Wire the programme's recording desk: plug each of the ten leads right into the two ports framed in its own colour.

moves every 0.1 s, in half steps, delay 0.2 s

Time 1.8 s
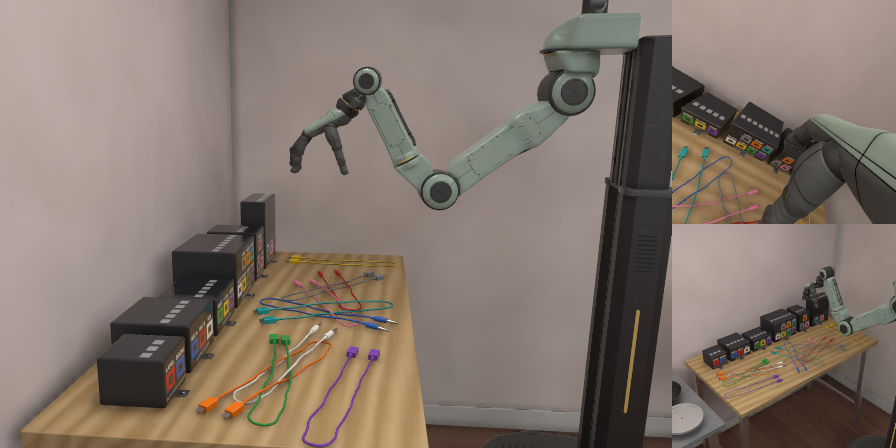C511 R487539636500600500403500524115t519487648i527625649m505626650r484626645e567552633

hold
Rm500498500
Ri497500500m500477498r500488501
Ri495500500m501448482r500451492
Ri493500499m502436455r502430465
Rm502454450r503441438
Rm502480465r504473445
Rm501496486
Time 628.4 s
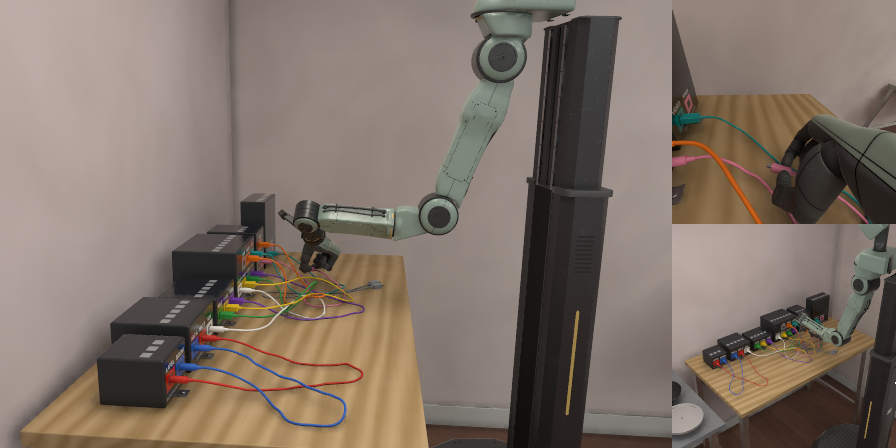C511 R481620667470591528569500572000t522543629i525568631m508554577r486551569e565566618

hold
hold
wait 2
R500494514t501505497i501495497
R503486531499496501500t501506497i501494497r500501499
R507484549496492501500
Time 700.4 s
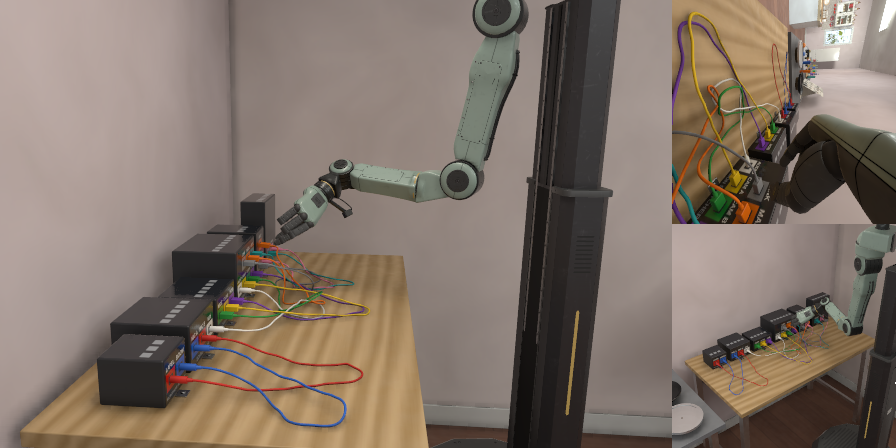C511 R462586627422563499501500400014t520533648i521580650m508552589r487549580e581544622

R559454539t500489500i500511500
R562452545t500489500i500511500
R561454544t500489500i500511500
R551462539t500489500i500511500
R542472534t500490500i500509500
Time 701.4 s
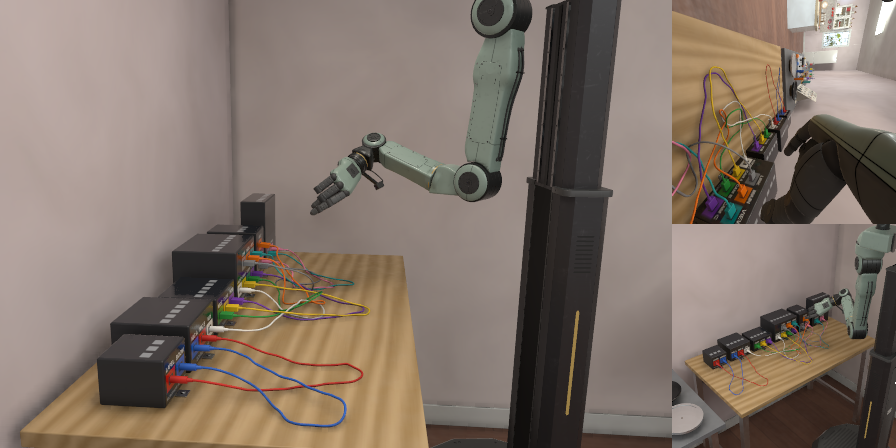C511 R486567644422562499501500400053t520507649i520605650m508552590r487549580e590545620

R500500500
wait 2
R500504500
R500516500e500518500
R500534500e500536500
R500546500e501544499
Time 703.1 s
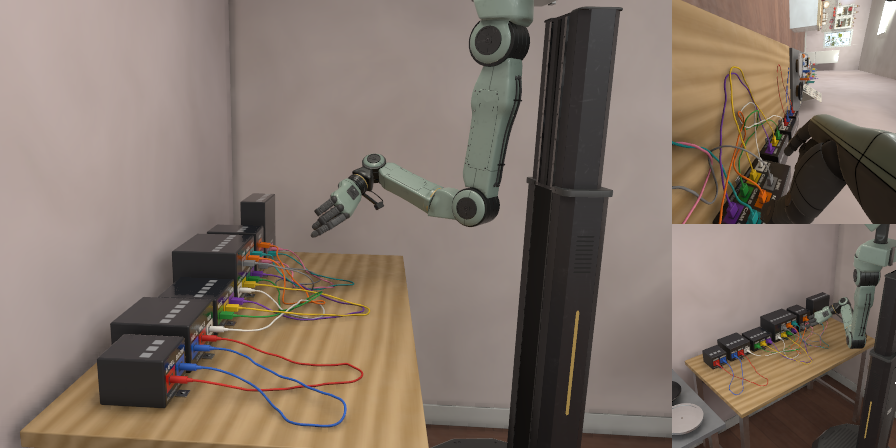C511 R486583644422563499501500400053t520506649i520605650m508552590r487549580e590561620

R492502509t500507500i500494500
R484504516t500510500i500491500
R473506524499502501500t500511500i500489500
R466508531499504501500t500511500i500489500
R462510538t500510500i500489500
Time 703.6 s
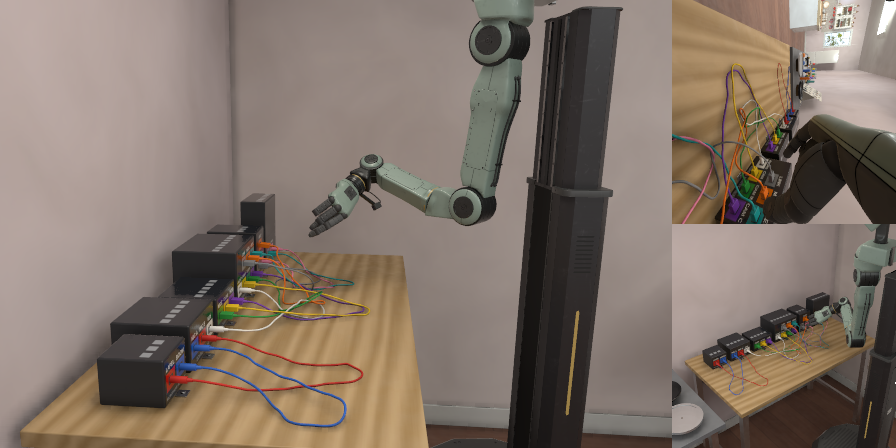C511 R484584647422562499501500400042t519514649i520598650m508552590r487549580e589561622

R456510544500504500500t500509500i500489500
R455510545497504500500t500509500i500495500
R456512544497504500500t500502500i500495500
R458512545500504500500t500503500i500496500
R456512547500504500500i500497500
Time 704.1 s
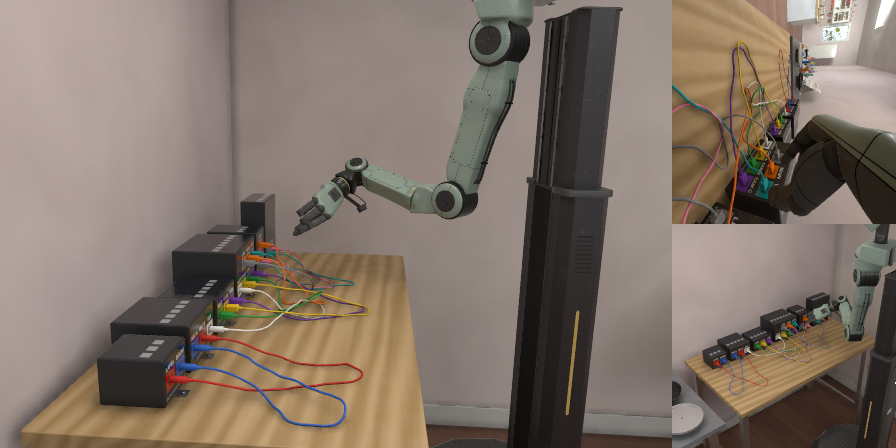C511 R472586658422562500498497400020t519529649i520584650m508552589r487549580e579558631

R458514545499504501500t501515497i502486497m500500498r500500498
R459516547499506501500t500502500i500499500m500501500r500499500
R462516544t501507499i501493499m500500499r500500499
R465516538500504500500t500494501i499506501m500500501r500500501
R469518526t500496501
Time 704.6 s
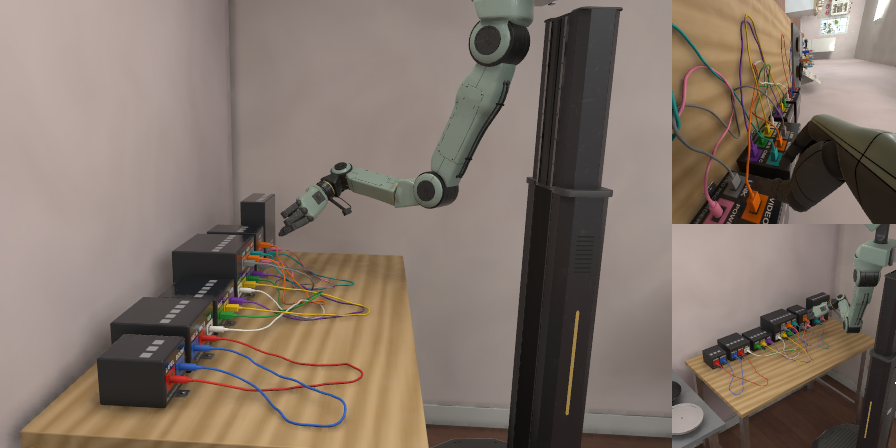C511 R460591671421562502494496400009t520536648i521576649m508552589r487548579e568553642

R475516517500502500500
R480514509
R486510503
hold
hold
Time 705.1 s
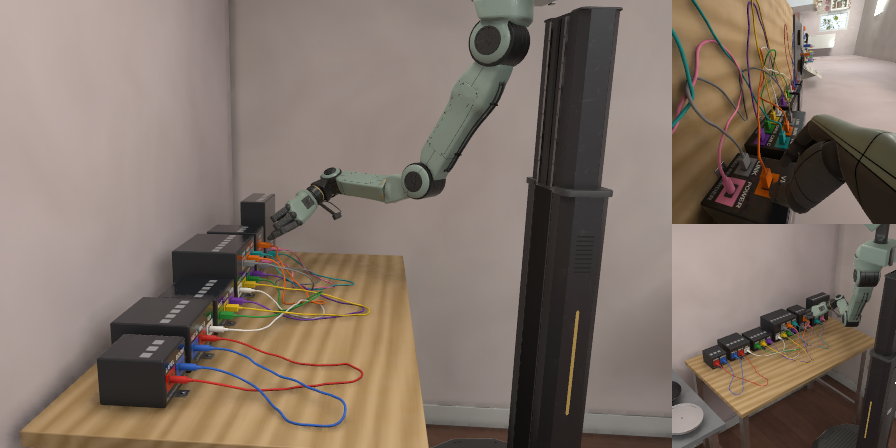C511 R452595677421562503492495400015t519532649i520579650m508552589r487548580e559548649

R500500500
hold
R500502500
R494510500500504500500
R492518500500508500500
R490522499500508500500
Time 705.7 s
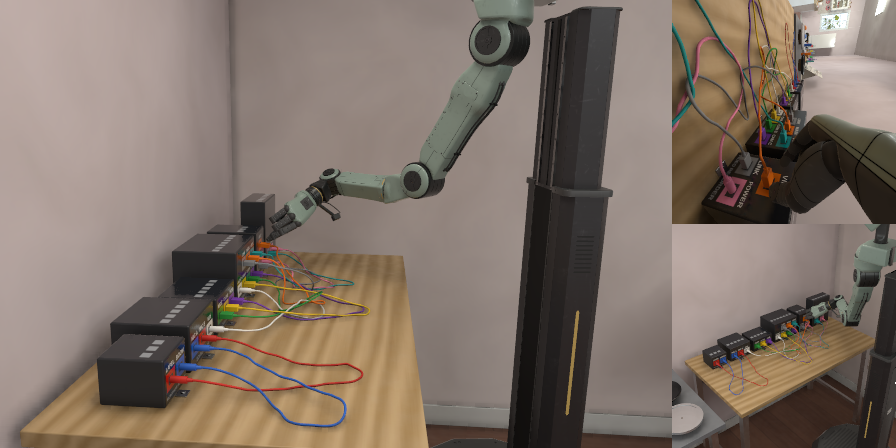C511 R451596677421562504492496400015t519532649i520579650m508552589r487548580e559548649

R493524499500506500500
R496518499
R497512500
R497506500
hold
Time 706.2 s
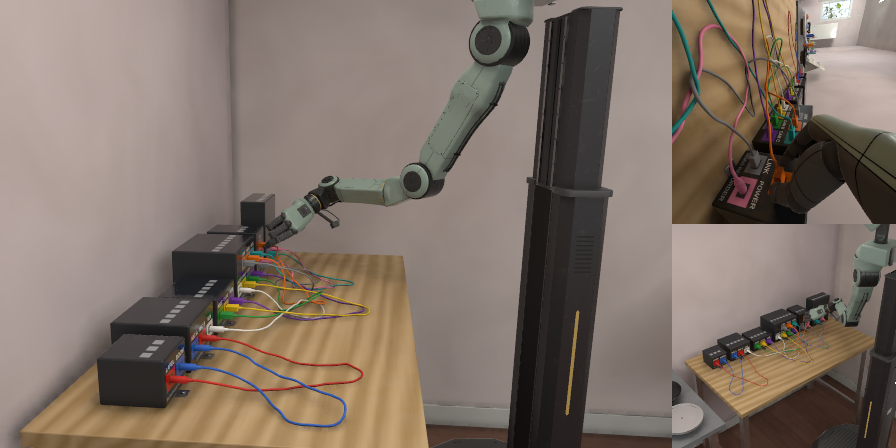C511 R449602677422562508487495401015t519532649i520579650m508552589r487548580e559548648

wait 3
Rt500504500
Rt500507500i500497501
hold
Rt500506500i501496500
Rt500505500i501494500
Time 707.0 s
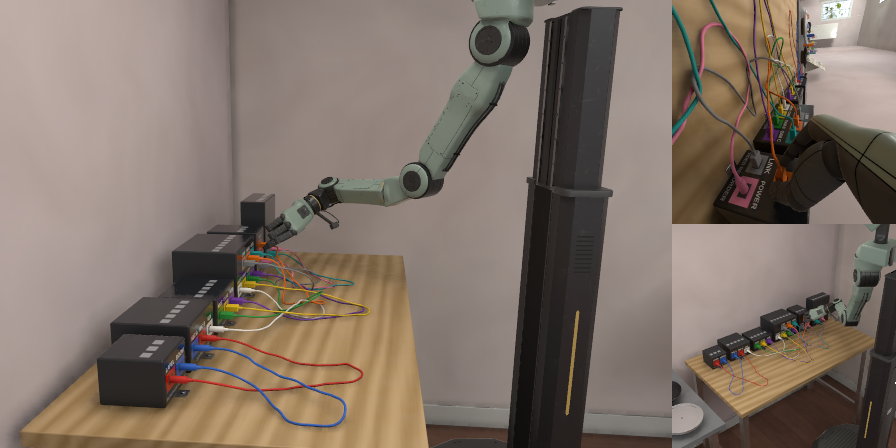C511 R449602677422562508487496401012t520535649i520579650m508552589r487548580e558548648

Rt500500499i501494500
Rt500502499i500498499
Rt501508498i501494498m500500499r500500499
Rt501515496i501489496m500500496r500500496
Rt501517495i502486495
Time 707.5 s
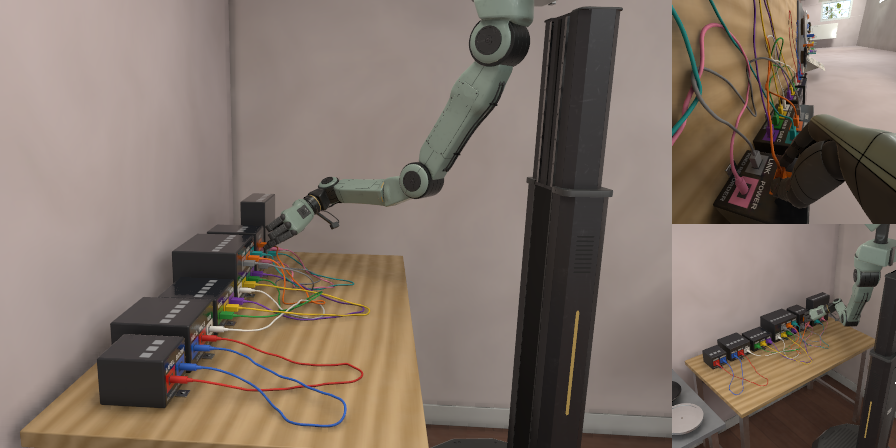C511 R449602677422562508487496401006t519538649i521574650m508552589r487548580e558548648

Ri502485495m500500496r500500496
R500500497m500500496r500500497
Rm500500496r500500497
Rt502516495m500500496r500501497
hold
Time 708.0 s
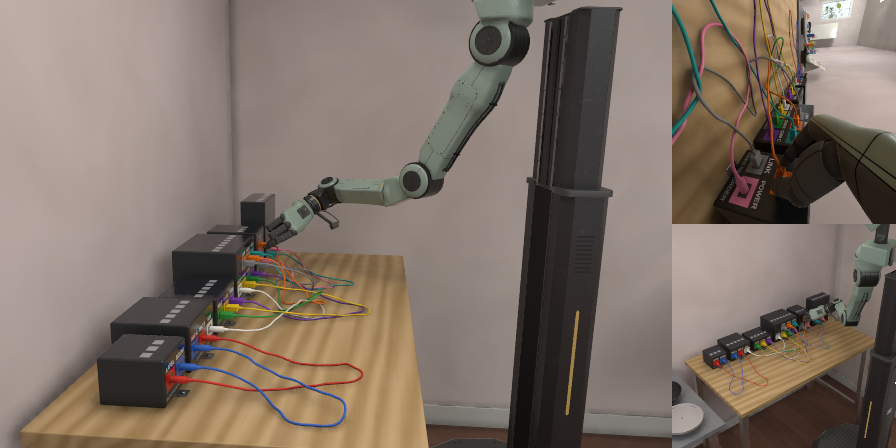C511 R449602677422562508487496401004t519540649i521574650m508553583r487548574e559548648

Rt502519494i503482494m500500496r500501497
R500498500500498497500t503528489i505474489r500501497
R497498500500494494500t503530488i505472488m500501497r500501497
R496498501500494494500m500501498r500501498
R494498503500494494500t503530488r500502498
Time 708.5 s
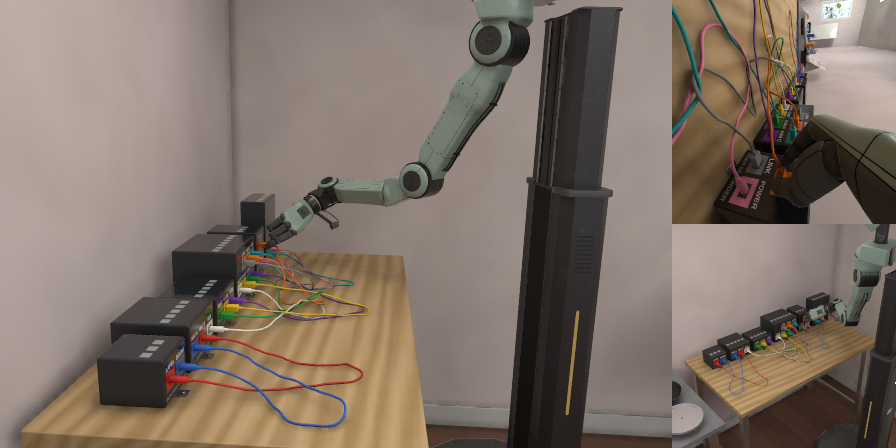C511 R449602677422562507487496401004t519541648i522573650m508553578r487550570e558547648

R492496503500492494500
R492496503500492494500
R489498503500494497500
R489498503500496497500
R489498500500498500500
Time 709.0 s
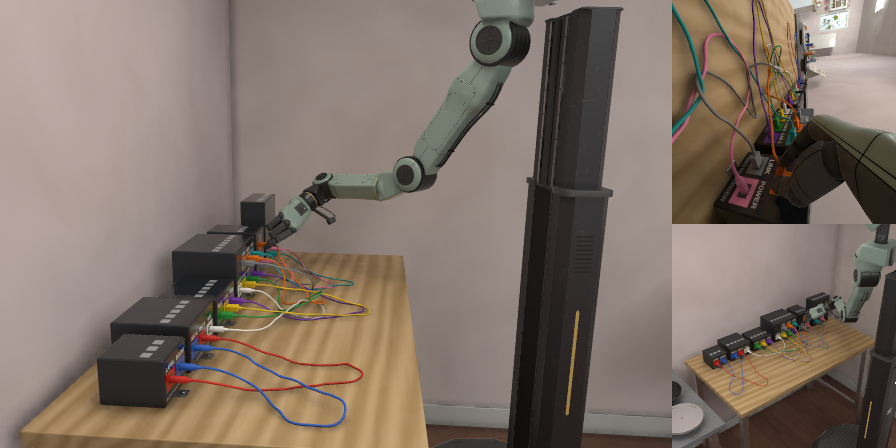C511 R449602677425567502493496400004t520541648i521573650m508554576r487552567e553544652

R490500499501502504500
R493500499
R496500499501502501500
R499500499500504500500
R501500499
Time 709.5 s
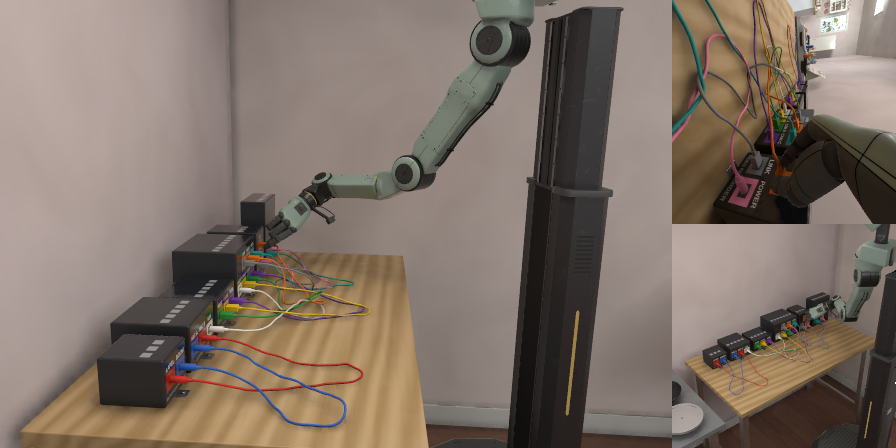C511 R449601677425566502494496400004t521541648i522573650m508554576r487552567e553543652

hold
R500500500
hold
hold
R500500500t501515495i502485495
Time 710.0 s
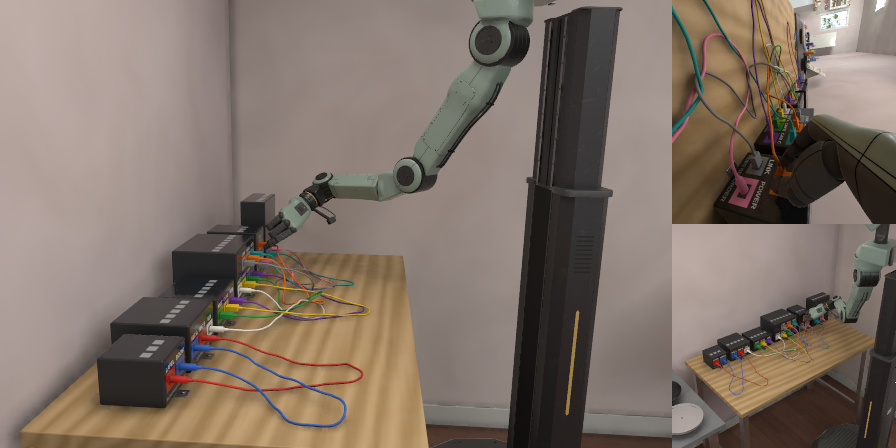C511 R449602677425566503492496400004t520541648i521573650m508554576r487552567e554544651

Rt501500500i500499500
Rt500499500i500501500
hold
Rt500500499i500500499
Rt500499500i500501500
Rt500495500i499504500m500500501r500500501
Rt500493500i499506500m500499506r500498505
Rt499495500i499504500m500499505r500498506
Ri500501500m500499509r500499506
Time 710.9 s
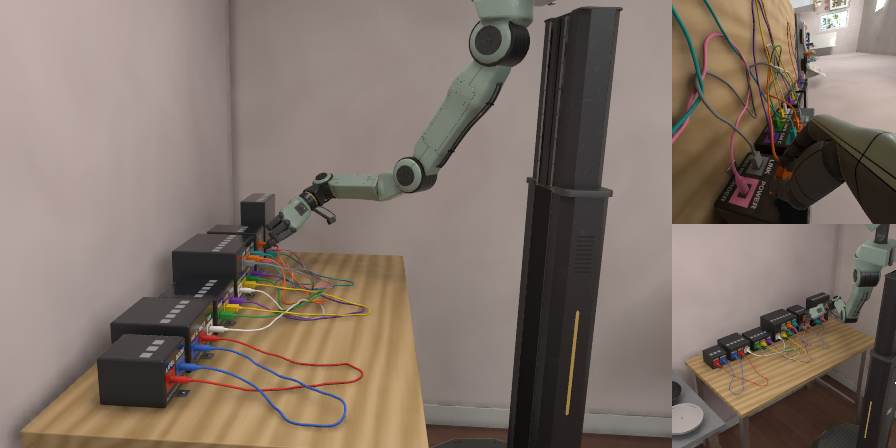C511 R449602677425566503492496400009t520537648i521577650m508554576r487552567e554544651

Ri500498500r500499506
R503498500m499500506r500499506
R510490499i500499500r500498505
R517480497m500500503
R525466497
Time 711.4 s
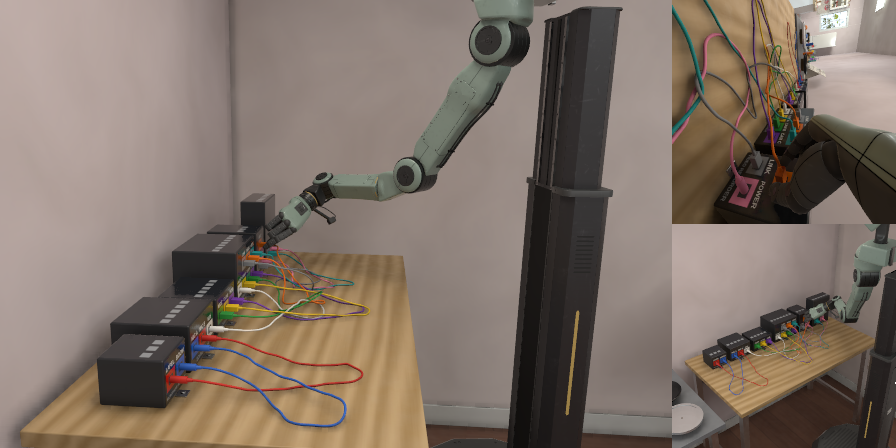C511 R449601677425566503492496400015t519532648i520580650m508552587r487549578e555545651

R533454496
R540446494
R545446489
R537458489
R517482494
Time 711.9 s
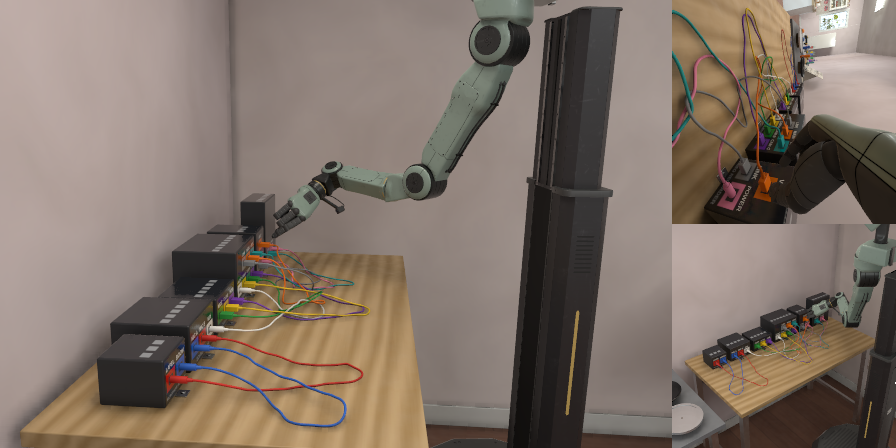C511 R457591676425566504492496400015t519532648i520580650m508552590r487548580e562549647

hold
hold
hold
R523474491t500496500i499504500
R547450482t500493500i499508500
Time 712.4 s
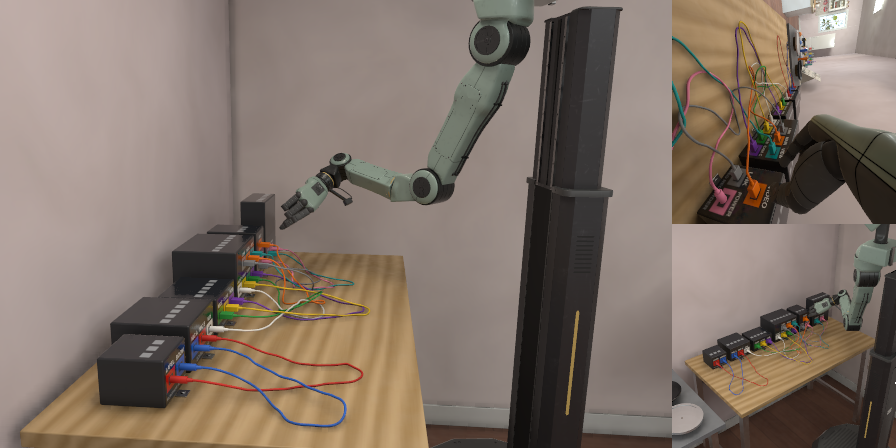C511 R462586675425566503492496400015t519532648i520580650m508552590r487548580e565551645

R557444472t500490500i499510500
R558448465t500489500i499511500
R555454462t500488500i500511500
R549460462t500488500i500511500
R541468465t500489500i500511500
